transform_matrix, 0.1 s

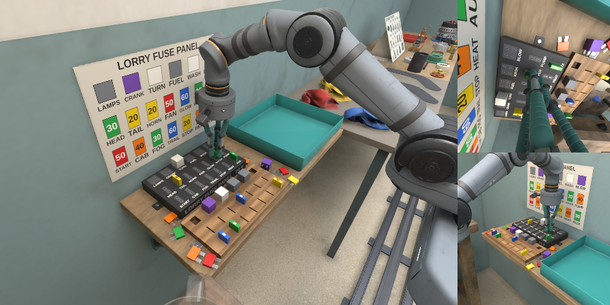R 690 60 65, 1 1 -100, -49 -87 -1, 11. Base. Camera 265 519 542, 50 -62 -61, -76 -65 3
matrix: 0.873 -0.488 0.012 0.690 -0.488 -0.873 0.008 0.060 0.006 -0.013 -1.000 0.065; gripper: 0.011
base: 0.000 0.000 0.000

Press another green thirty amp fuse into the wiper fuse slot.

matrix: 0.873 -0.487 0.005 0.690 -0.487 -0.873 0.007 0.060 0.001 -0.009 -1.000 0.060; gripper: 0.007
